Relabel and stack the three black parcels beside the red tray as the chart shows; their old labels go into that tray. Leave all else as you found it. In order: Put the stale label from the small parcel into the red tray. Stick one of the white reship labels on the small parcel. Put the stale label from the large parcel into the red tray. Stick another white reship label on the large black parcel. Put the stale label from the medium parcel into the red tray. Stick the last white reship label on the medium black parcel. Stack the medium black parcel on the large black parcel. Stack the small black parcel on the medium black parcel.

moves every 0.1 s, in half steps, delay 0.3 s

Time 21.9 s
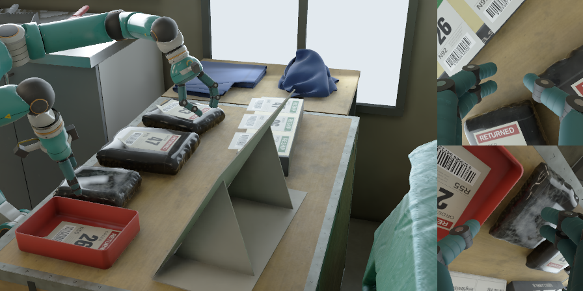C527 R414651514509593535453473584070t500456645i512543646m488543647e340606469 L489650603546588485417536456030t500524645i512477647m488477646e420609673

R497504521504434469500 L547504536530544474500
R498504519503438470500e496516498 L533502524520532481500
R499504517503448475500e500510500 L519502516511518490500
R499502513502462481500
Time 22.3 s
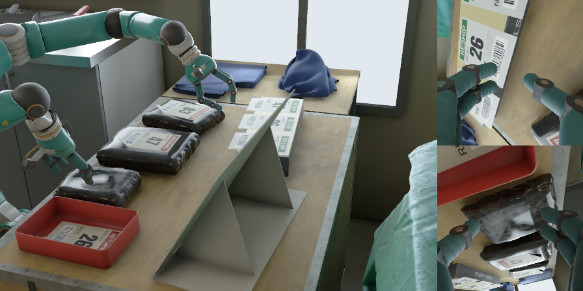C527 R413652519512590542417486554070t500456645i512543646m488543647e338611468 L500651612558581487419558498030t500524645i512477647m488477646e418609677

R499502506501478489500 L502502501503502499500
hold
hold
hold
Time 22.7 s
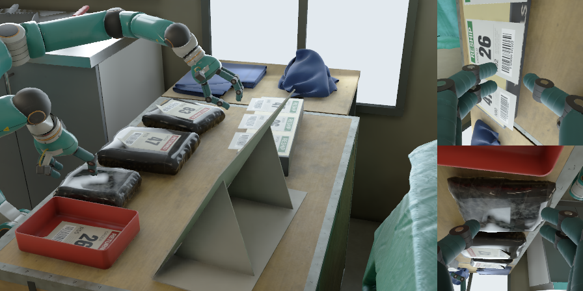C527 R413653523511587548401504516070t500456645i512543646m488543647e338614468 L505651615562577485425564517030t500524645i512477647m488477646e418609679

hold
hold
R500500500
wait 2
R504514502 L504514497
R507530503503498499500 L508528493
R512546503 L511542490498500499500
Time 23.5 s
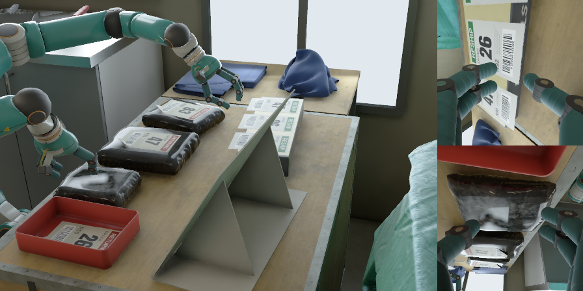C527 R413653523511587549401504514070t500456645i512543646m488543647e339614468 L505651615563577486425564518030t500524645i512477647m488477646e418609679

R512548503 L514546489498502499500
R510544502 L516542490
R506536501 L519532491
R502530501 L517524492
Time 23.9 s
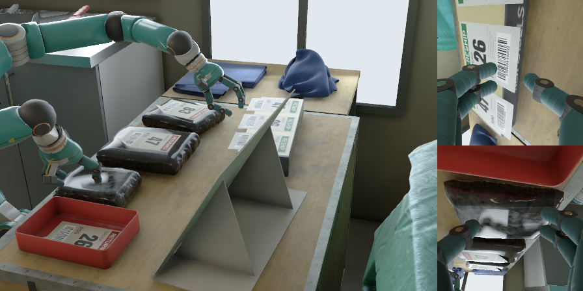C527 R415660523511586550401505514070t500456645i512543646m488543647e339617468 L507658614563576485426565518030t500524645i512477647m488477646e418611677

R500524500 L515514496
R498532499 L510508498
R498538499e500506500
R498540499 L503502499499500502500
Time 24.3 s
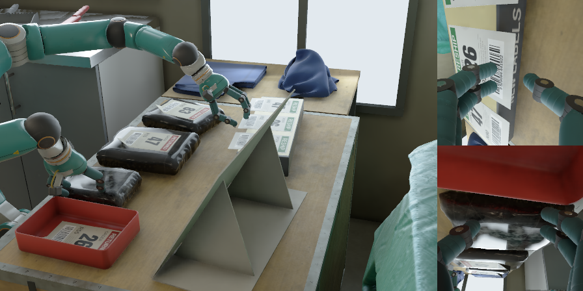C527 R416665524512586550401505514070t500456645i512543646m488543646e340621469 L510664612563576484426565518030t500524645i512477647m488477646e420615673

Rt500499501
Rm500499502
hold
hold
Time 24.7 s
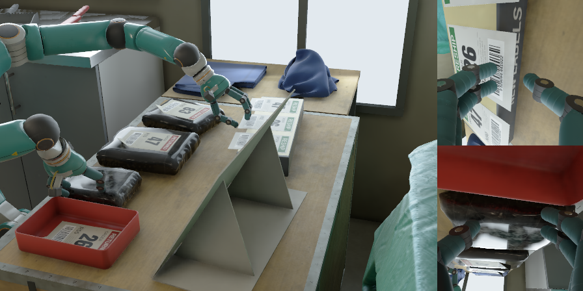C527 R416666524512585551401506514070t500456645i512543646m488544645e340621469 L511664612562576484426564518030t500524645i512477647m488477646e420616672

hold
Rm500498502 L506504496
Rt500498501m500498503 L506506496
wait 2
Rt500499501
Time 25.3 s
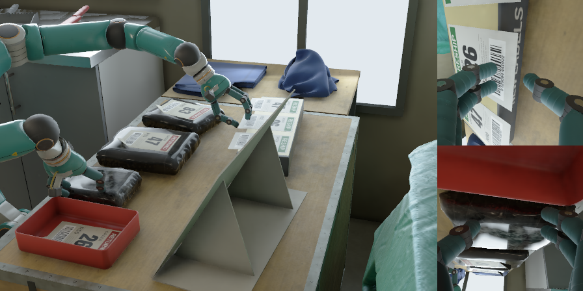C527 R416666524513585551401506514070t500456645i512543646m488544645e340621469 L511664612562576484426564518030t500524645i512477647m488477646e420616672

hold
L508502497t500495500i500505500m500504501
Rt500498501 L511502496
L513502495t500495500i500506500m500505500
L515502496t500495500i500506500m500506500
Rt500498501 L515502496t500495500i500506500m500506500
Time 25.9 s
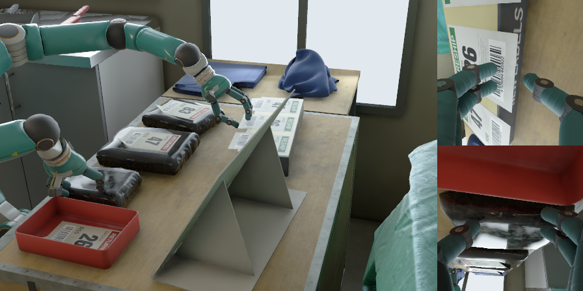C527 R416665524512585551401506514070t500456645i512543646m488543646e340621469 L512664612562577484426564518028t500523645i512478647m488478646e421616671

L513500495t500495500i500506500m500505500
L511496496t500495500i500506500m500506500
Rm500498503 L508494497t500495500i500506500m500506500
L507494499t500495500i500506500m500506500
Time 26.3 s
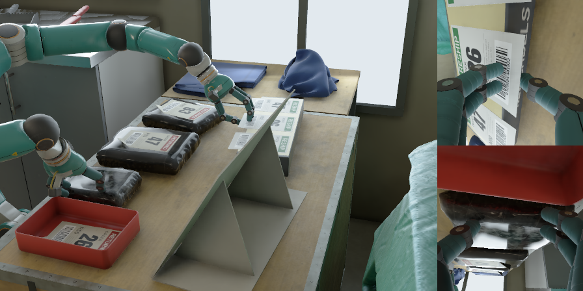C527 R416665524512585551401506514070t500456646i512543646m488543646e340621469 L514664611562577484426564518014t500516645i512485647m488484647e421616669

L507494499t500495500i500506500m500506500
L505496498t500495500
L505496498t500496498i500504498m500504498
Rm500499501 L505494498t500491495i500508496m500507496
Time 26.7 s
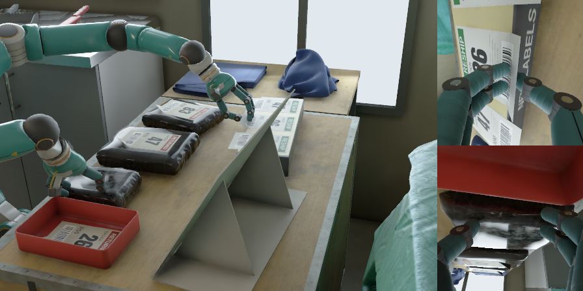C527 R416665524512585551401506514070t500456646i512543646m488543647e340621469 L515662611562576484426564518002t500510645i512492647m488491647e422616668

L505488498t500486492i500512493m500511494
L508480497
Rt500497500 L513466495501500498500t500485493i500512494m500511495
L519448493500500496500t500486493
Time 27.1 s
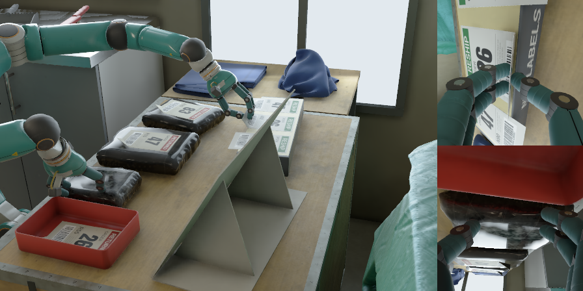C527 R416665524512585551401505514070t500456646i512543646m488543647e340621469 L516660611562576484426564518000t500509646i512494647m488494647e422615667

L523430493498500490500
L527412490496500485500t500484492i500510496m500509496
Rm500498501 L528420491496500485500i500511495m500510495
Rt500497500 L523422493497500488500
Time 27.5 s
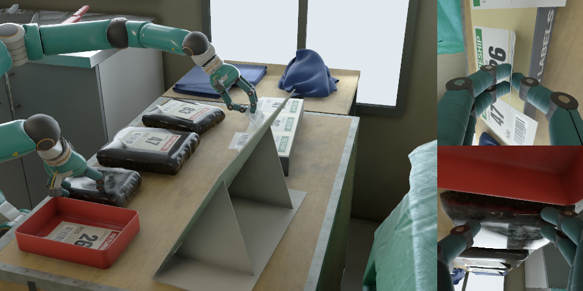C527 R416665524512585551401506514069t500457646i512543646m488544647e340621469 L519655610563576485426565518000t500509646i512496646m488496646e423613665

L510424498499500493500t500485492
Rm500498502 L501434498500500496500
L497452501
L497472501
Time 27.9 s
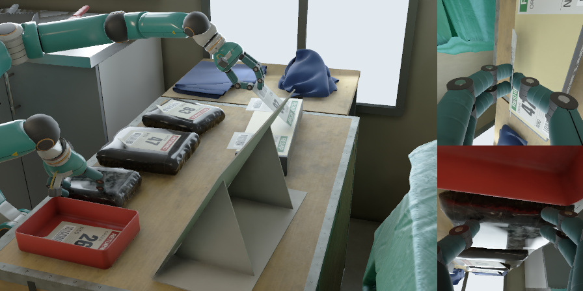C527 R416665524512585551401506514070t500456645i512543646m488543646e340621469 L524636609571568482434573516000t500508646i512496646m488496646e423607662

L501488498
Rt500498501
Rm500499502 L504506497
hold
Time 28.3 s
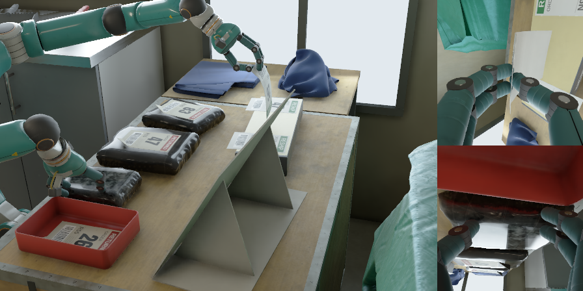C527 R416665524512585551401505514070t500455645i512543646m488543646e340621469 L523624609572567482435575516000t500508645i512496646m488496646e422602662

hold
hold
hold
Rt500498501 L505506498
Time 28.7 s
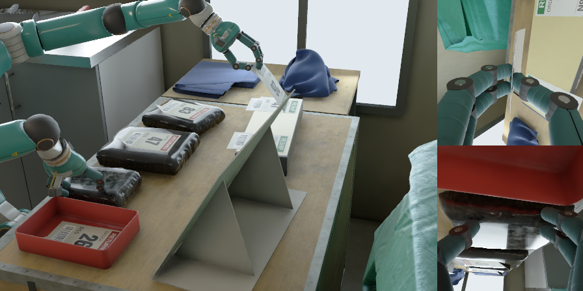C527 R416665524512585551401506514070t500456645i512543646m488543646e340621469 L522623609572567482435575516000t500508645i512496646m488496646e422602662

hold
hold
Rm500499502
Rm500499503
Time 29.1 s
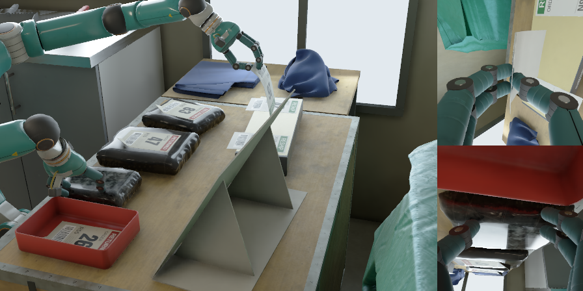C527 R416665524512585551401506514070t500456645i512543646m488543646e340621469 L522623609572567482435575516000t500508645i512496646m488496646e422602662

L502504496
L491504487501500503500
L475504473503502504500
L454504456502502505500
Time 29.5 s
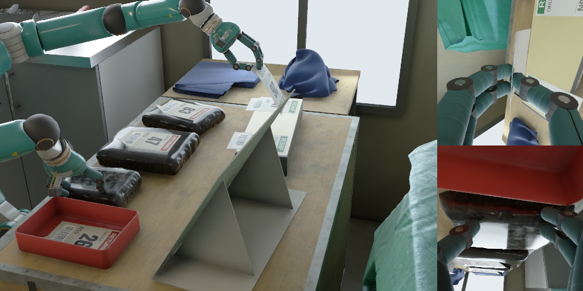C527 R416665524512585551401506514070t500456645i512543646m488543646e340621469 L523624609572567482435575516000t500508645i512496646m488496646e422602662

Rt500497501m500499502 L436504443503500508500
L425504434502500510500
L422504430502502510500
L422504430502502510500
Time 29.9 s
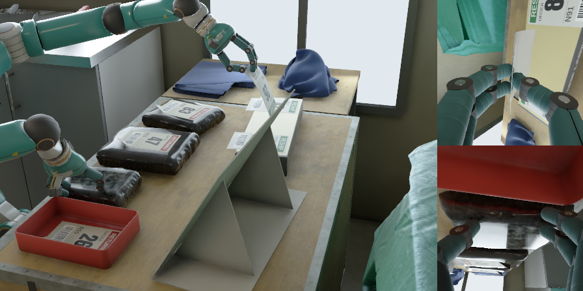C527 R416665524512585551401505514070t500456646i512543646m488543647e340621469 L516624604571568482434573517000t500508645i512496646m488496646e422602663

L421504429502502510500
Rm500500501 L421504428504502511500
L423504428504502511500e501480461
L422504430502500510500e502480454
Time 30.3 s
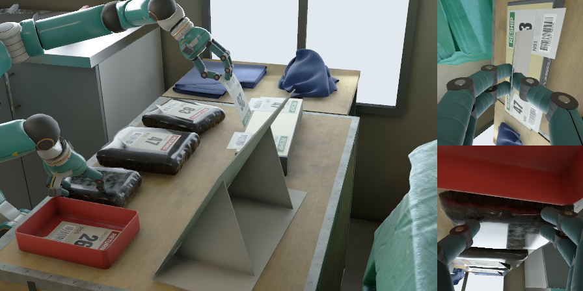C527 R416665524512585551401505514070t500456646i512543646m488543647e340621469 L501624591567572483430569518000t500508645i512496646m488496646e422600661

Rt500497500 L420504431502500510500e502490454
L421504429502502510500
L423506428504502511500t500486493i500512494
L421504428504502511500
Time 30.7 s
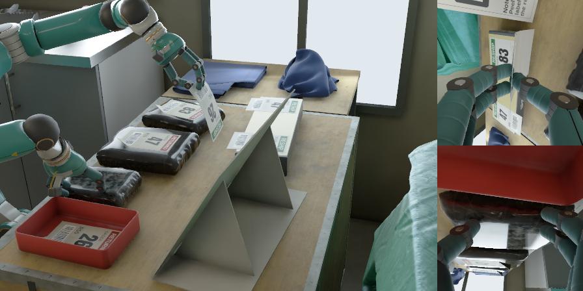C527 R416665524512585551401506514070t500456646i512543646m488543647e340621468 L481624575562577484426564520000t500508645i512496646m488496646e423597653

L421504429502502510500
L422504430502502510500
L422504430502502510500
L422506430502502510500
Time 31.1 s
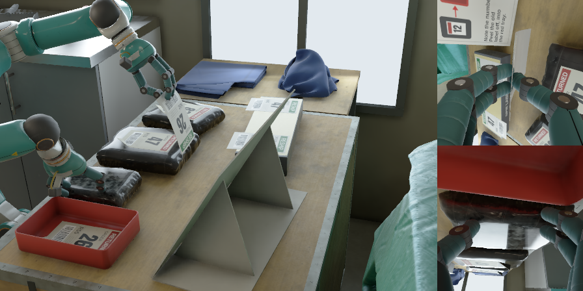C527 R416665524512585551401506514070t500456645i512543646m488543646e340621469 L463624560556581485422558522000t500508646i512496646m488496646e422595641

L425508434503502508500
L444524449504500506500
L464544470502500505500
L474554490
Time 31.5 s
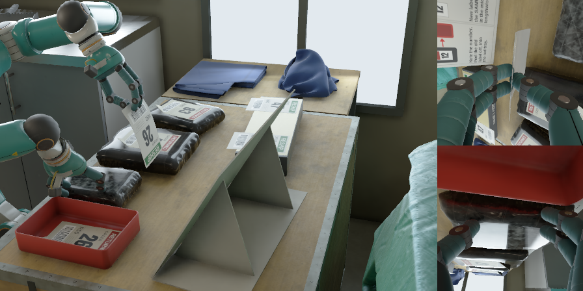C527 R416665524512585551401506514070t500456645i512543646m488543646e340621469 L447624547551585485419553524000t500508646i512496646m488496646e419593626

L475550501
L470542508
L461536513
L458532513502500505500
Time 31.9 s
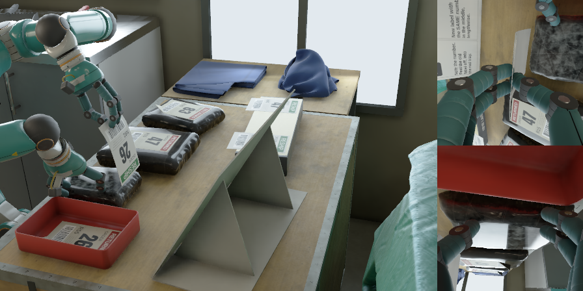C527 R416665524512585551401506514070t500456645i512543646m488543646e340621469 L435631538548587486417550525000t500508646i512496646m488496646e418596618

L461534513504500511500
Rm500500502 L464538512506500516500
L467540509506500520500
L471542506509500528500
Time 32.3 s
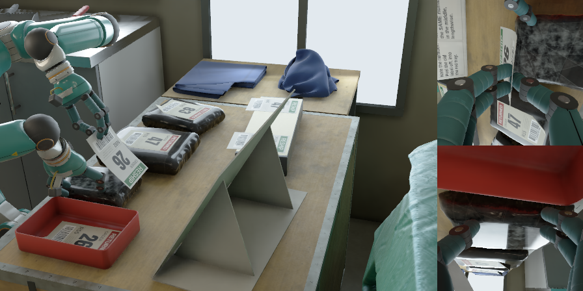C527 R416665524512585551401506514070t500456645i512543646m488543646e340621469 L425640540547587486416549525000t500508646i512496646m488496646e419599620

L478542505511500534500
L485542504512500536500
L490540502512500536500
L495538502512500536500
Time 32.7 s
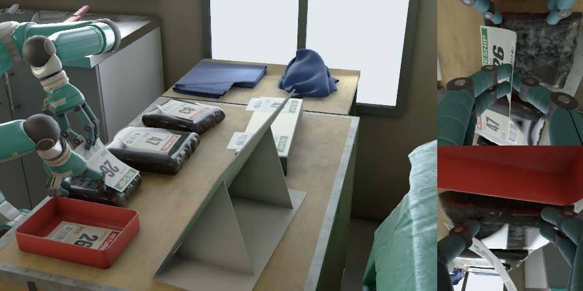C527 R416665524512585551401506514070t500456645i512543646m488543646e340621469 L417648543533594490410535527000t500508646i512496646m488496646e419604619

L498536499510500536500
L501534498509500533500
L503532499507500528500
L503520499504500515500
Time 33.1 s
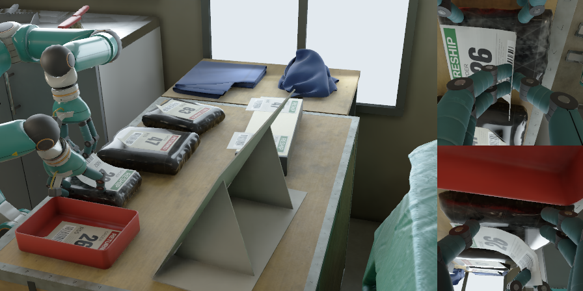C527 R416665524512585551401506514070t500456645i512543646m488543646e340621469 L413655544511599498405511528000t500508646i512496646m488496646e419610618

hold
hold
hold
hold
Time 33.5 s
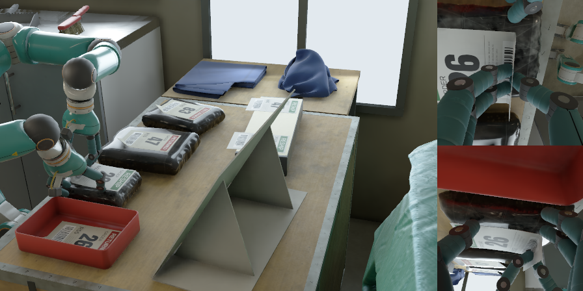C527 R416665524512585551401506514070t500456645i512543646m488543646e340621469 L412662545488599504405488528000t500508645i512496646m488496646e419615616

hold
Rm500501502
L504500497
Rt500498501
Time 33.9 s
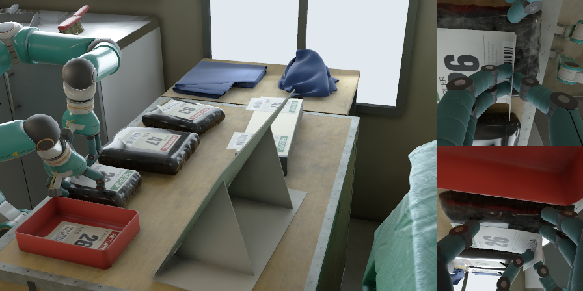C527 R416665524512585551401506514070t500456645i512543646m488543646e340621469 L412662545488599504405488528000t500508645i512496646m488496646e419615616

hold
L503504499
L503504499499502502500t500492497i500507497m500506498
Rt500497501 L504504497499504502500t500499500i500501500m500501500
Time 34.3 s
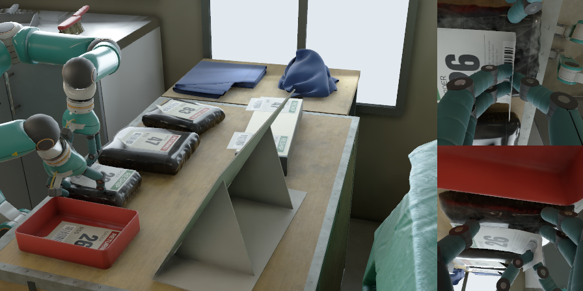C527 R416665524512585551401506514070t500456645i512543646m488543646e340621469 L412661544489599504405488528000t500508646i512496646m488496646e419615616

Lt500501500i500499500m500499500
L504504497501502503500t500502500i500497500m500497500
L505504498502502505500t500504499i500496499m500496499
L505504498501500507500t500507499i500492500m500492500
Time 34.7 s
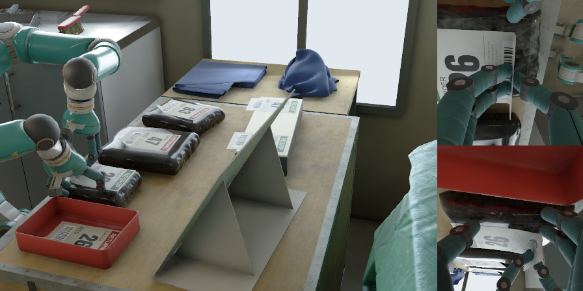C527 R416665524512585551401506514070t500456646i512543646m488543646e340621469 L412661544488599504405488530000t500509646i512496646m488496646e419615616

L505506498502500505500t500517499i500484500m500484500
L506508496502500505500t500526499i500477501m500477501
Rt500497500 L505508498502500505500t500530498i500478501m500478501
L505508498502500505500t500524497i500485500
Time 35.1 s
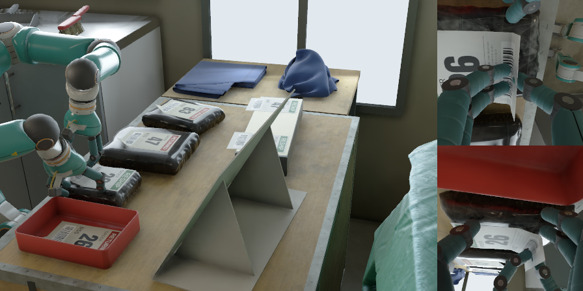C527 R416665524512585551401506514070t500456646i512543646m488543646e340621469 L413662544485599504406485530005t500513645i512491646m488491645e419616616

L504508497503500508500t500515498i500492500m500491500e498492495
L506508496t500496501m500497500e499486493
L508508497502500505500t500489503i500499500e498492495
L508510497502500505500
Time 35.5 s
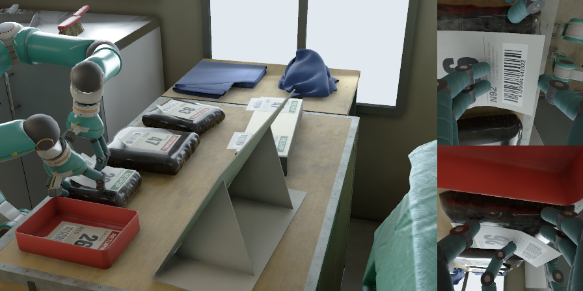C527 R416665524512585551401506514070t500456646i512543646m488543646e340621469 L413663544482598506407481530059t500544644i512468647m488468647e418616615

L510512498
L510516498t500498500m500498500
L510518498501500498500t500499500
L508520497499500497500i500495501m500495501
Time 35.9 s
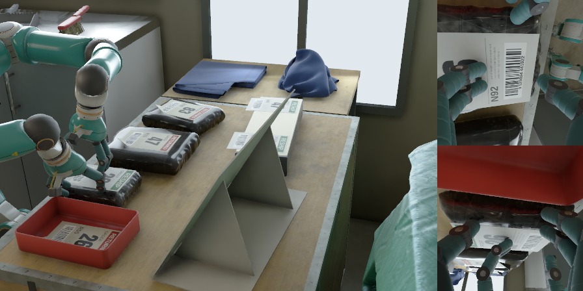C527 R416665524512585551401505514070t500456645i512543646m488543646e340620469 L414663544478597507407477530058t500540645i512465647m488465646e418615613

L510522498499500497500m500493502
L511520496499500497500i500491502m500491502
R500540500 L511518496501500498500i500489502m500489503
Rm500501503 Li500487502m500487503
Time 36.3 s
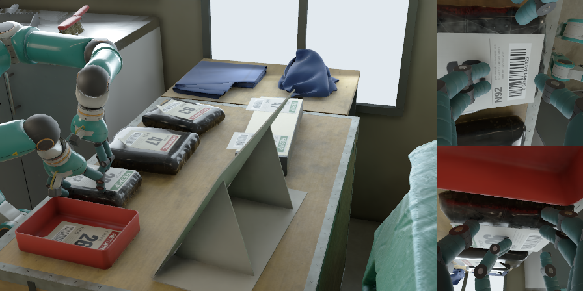C527 R416665524512585551401505514070t500456645i512543646m488543646e340620469 L415664544479598507407478530050t500537646i512470645m488470645e418615613

Rm500502503 L507518499i500486503m500485503
Li500485503m500484503
Rt500499501 Li500484503m500482503
Rm500503502 L501518498i500483502m500482502
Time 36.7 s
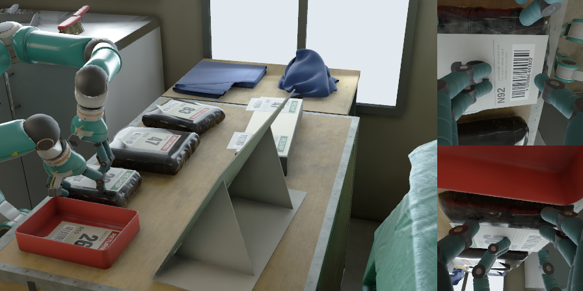C527 R416665524512585551401505514070t500455645i512543646m488542646e340621469 L415664543482598506407481530049t500537646i512471645m488472645e418614613

L488518497i500483502m500481502
Rt500499500 L475518493i500483502m500481502
Rt500499500 L465518490i500486501m500484501
Rm500503501 L457520493
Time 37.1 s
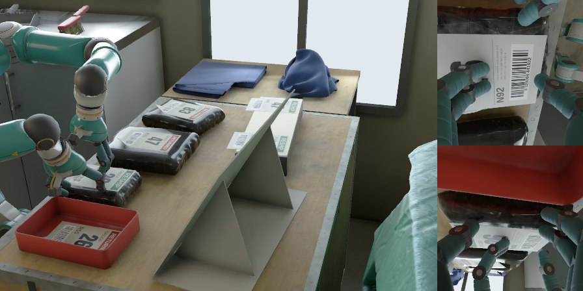C527 R416665524511585551401505514070t500455646i512543646m488542647e340621469 L415664543482598506407481530051t500537646i512468646m488469646e418614614

L453520498i500497501m500495501
L449520505i500503501m500502501
L448520513i500509501m500510502
L454520523503502508500i500512501m500517502
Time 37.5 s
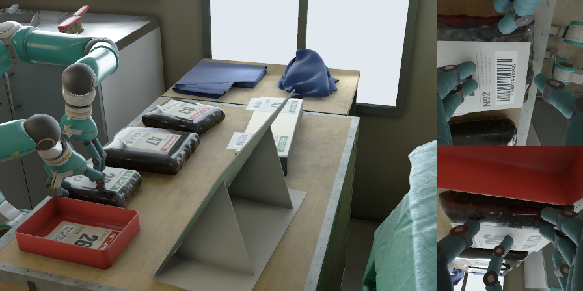C527 R416665524511585551401505514070t500456645i512543646m488543647e340620469 L410663543484599505406483529066t500537646i512454647m488453647e418614614

L469520534i500512500m500521501
L491520542503500508500i500508499m500524501
L515520547502500505500i500505499m500524500
Rm500502502 L538518536m500518499
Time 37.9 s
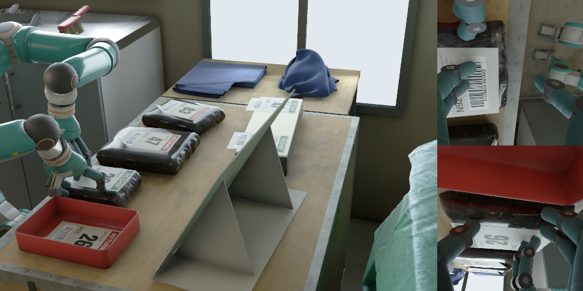C527 R416665524512585551401505514070t500456645i512543646m488543646e340621469 L399663545485599505406485530070t500537646i512456648m488444646e418615615

L557516509501498503500m500511499
L570516487500498500500m500504500
L574514480501500498500i500493502m500499501
L575514478502500496500i500490502m500495501
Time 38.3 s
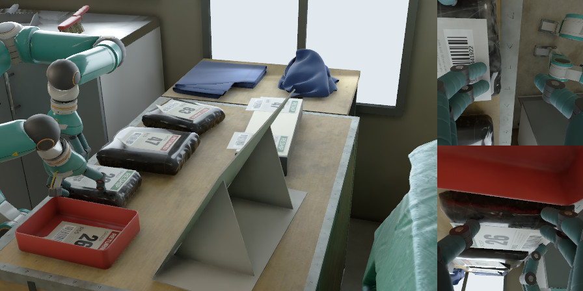C527 R416665524512585551401505514070t500456645i512543646m488543646e340621469 L401664552485599504406485531051t500537646i512467646m488471646e421616623

L575514478500498496500i500488502m500492501
L575514478500498496500i500486502m500490502
L574516475500500496500i500485502m500488502
L556516467499500497500i500486502m500488502
